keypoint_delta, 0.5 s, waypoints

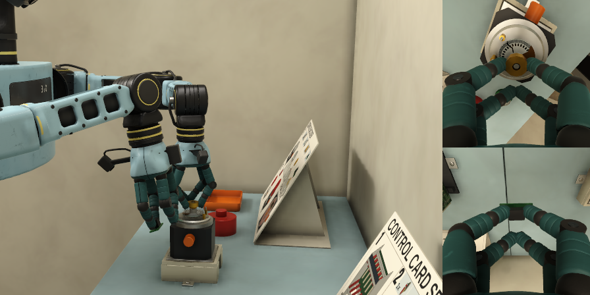R -99 312 970, 20 98 -3, 10 1 100, 12, tips 19 -13 130, 19 15 130, -19 5 130, -19 -5 130. L -64 353 1228, 0 100 1, -93 0 -36, 17, tips 19 17 131, 19 -17 131, -19 -6 127, -19 5 127. Base. Camera 513, 0 19 98, 100 -1 0

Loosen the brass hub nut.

R500500500502500512499500488t501516493i496475487m500478486r500522486 L489499480538501492462501511t500486495i500522490m500509496r500490495 B500500500
